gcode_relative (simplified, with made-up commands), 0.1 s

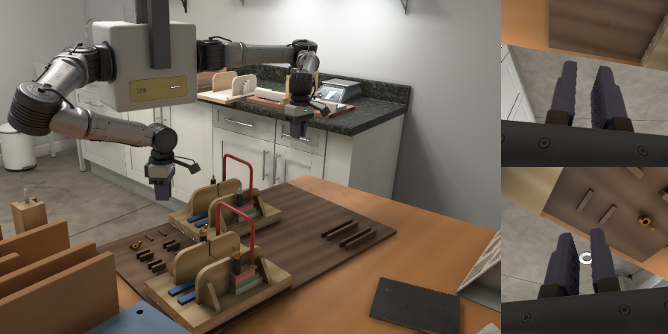R 371 -138 144, 1 0 -100, 75 -66 1, 15. L 378 375 250, 0 1 -100, 9 -100 -1, 18. Base. Camera 1475 -659 698, -74 56 -36, 60 80 3

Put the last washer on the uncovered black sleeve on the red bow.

T1 G91 G1 X-2.3 Y10.4 Z4.2 A0.0 B0.0 C9.4 S11.8
